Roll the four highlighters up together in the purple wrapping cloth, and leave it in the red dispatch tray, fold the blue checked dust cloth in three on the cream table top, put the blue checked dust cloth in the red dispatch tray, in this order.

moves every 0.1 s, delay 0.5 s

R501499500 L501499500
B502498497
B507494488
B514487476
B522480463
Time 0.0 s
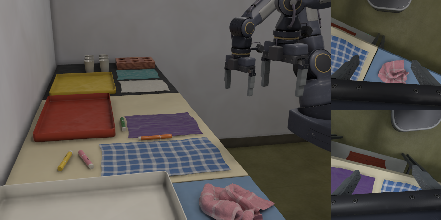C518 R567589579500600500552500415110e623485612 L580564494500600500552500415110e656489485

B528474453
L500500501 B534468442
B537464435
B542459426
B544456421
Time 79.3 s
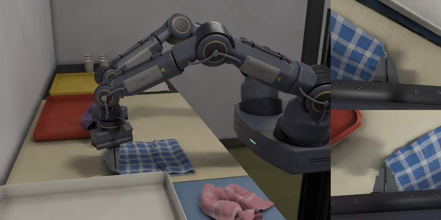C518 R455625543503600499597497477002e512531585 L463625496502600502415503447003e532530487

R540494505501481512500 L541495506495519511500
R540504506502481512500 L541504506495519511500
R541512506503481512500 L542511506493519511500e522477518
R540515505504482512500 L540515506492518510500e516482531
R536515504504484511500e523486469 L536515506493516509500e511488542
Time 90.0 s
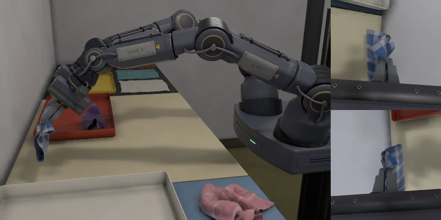C518 R408588532433573486572568514003e514529579 L416588493433573486429432486003e532529493

B500487500
B500477500
B499467500
B499457500
B499450499
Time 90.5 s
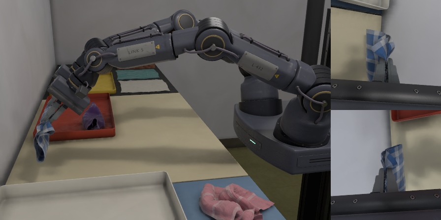C518 R408588532433573486572568514003e514529579 L416588493433573487429432485003e532529494

B499444499
B499438500
B499434500
B499431499
B499427499
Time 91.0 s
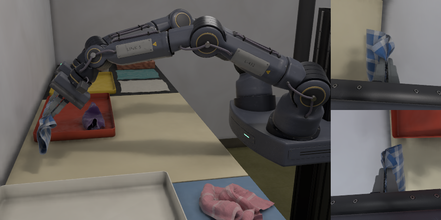C518 R405588550433573486572568514003e511528597 L412588512433573487429432486003e528529512

B499428499
B499429499
B499432499
B499434500
B499439500
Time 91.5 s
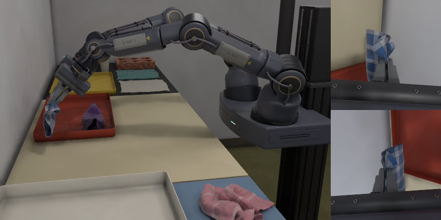C518 R398588585433573486572568514003e504529631 L406588546433573487429432486003e522529546

B499447499
B499453499
B500460500
B500470500
B500480500
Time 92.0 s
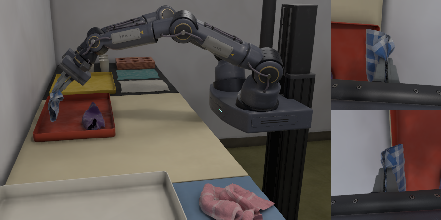C518 R391588620433573486572568514003e498529666 L399588582433573487428432486003e515529581

B499490500
hold
hold
hold
hold
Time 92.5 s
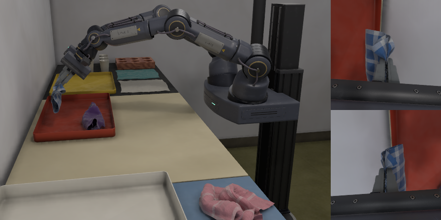C518 R388588639433573486572568514003e494529685 L395588600433573487428432486003e512529599

hold
hold
R501500500 L501500500
R496504499500500502500 L496504499500500502500
R490510498500500503500 L490509498499500503500
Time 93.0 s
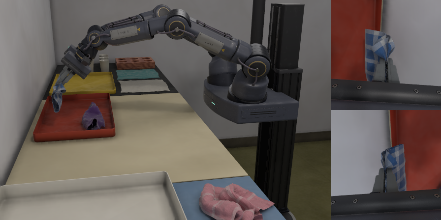C518 R388588639433573487572568514003e495529686 L396588601433573487428432486003e512529600

R482519497499500505500 L483519496499500505500
R478526496499499506500 L479527495499500506500
R483533497 L484534496
R492537499500500501500 L493536499500500501500
R507535501501500496500 L507535502501499496500
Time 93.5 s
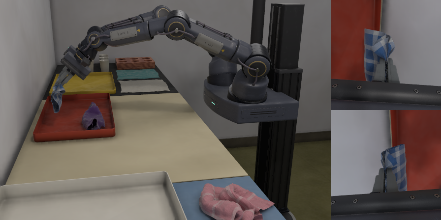C518 R386590639432572487570570514003e493532684 L393590600432572486430430486003e510532601

R519535504502500491500 L518534504502500491500
R525531505502500489500 L525531505502500488500
R527529505502500488500 L527529504502500488500
R527526505502500488500 L527526505502500488500
R525522505502500488525 L525522504502500488525
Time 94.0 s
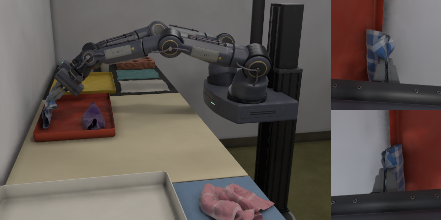C518 R380607637430570486569571514003e489547681 L387607599430570486431429486003e505548602

R519514503502500490500 L519515503502500491500
R513509502501500493500 L513509502502500493500
R507504501 L507503501
hold
L502499501
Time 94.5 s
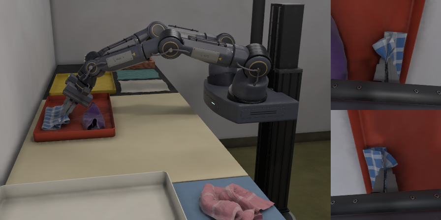C518 R392622640446583489582555517003e489547683 L400622601446583489418445484003e506547600

hold
hold
hold
R503494501 L503494500
R506488502 L506488501
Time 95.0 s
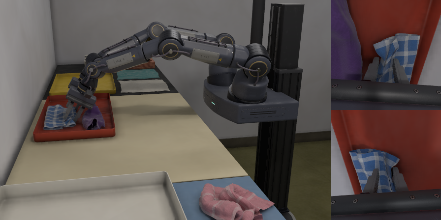C518 R395625641451587490585550517028e488547683 L403625602451587491415450483028e505548600

R510478502501500500500 L510478502
R514470504501500499528 L515471502500500499528
R521465508501500497500 L523466499500500497500
R528464515501500494500 L531464496501500494500
R536465521502500490500 L540464494502500490500
R541464525502500488500 L547464491502500488500
R542465526502500487500 L549465490502500487500
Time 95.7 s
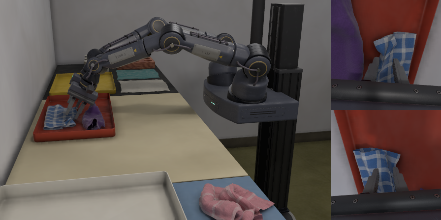C518 R398617641452587490585549518028e490539685 L406617603451587491415451483028e508538599

R540467526502500487500 L547467491502500488500
R531475519502500490500 L535475494502500490500
R520484512502500493500 L523484495501500493500
R510493506 L512493498
hold
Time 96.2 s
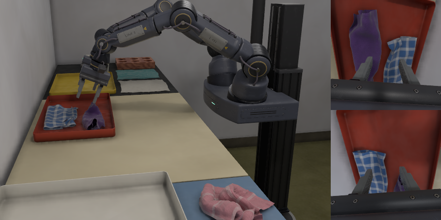C518 R416599652466594493592535519056e498518697 L426599599466594493408465481056e520517592

hold
hold
hold
hold
hold
